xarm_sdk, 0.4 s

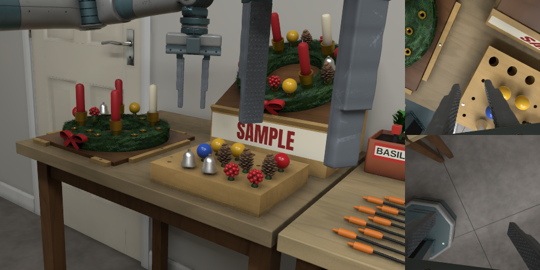R 457 -393 269, 0 0 -100, 0 -100 0, 128. L 614 250 161, 0 1 -100, 92 -39 -1, 43. Base. Camera 244 -697 358, 38 89 -26, 92 -38 4
right.set_servo_cartesian([456.7, -393.4, 269.0, -180.0, 0.1, 0.0])
right.set_gripper_position(850)
left.set_servo_cartesian([614.1, 250.3, 160.9, -179.6, -0.3, 67.0])
left.set_gripper_position(285)
base.move(0.0, 0.0, 0.0)

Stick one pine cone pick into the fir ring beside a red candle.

right.set_servo_cartesian([456.5, -393.7, 268.5, -179.9, 0.1, 0.0])
left.set_servo_cartesian([630.3, 128.5, 134.4, -179.8, -0.3, 75.6])
base.move(0.0, 0.1, 0.0)
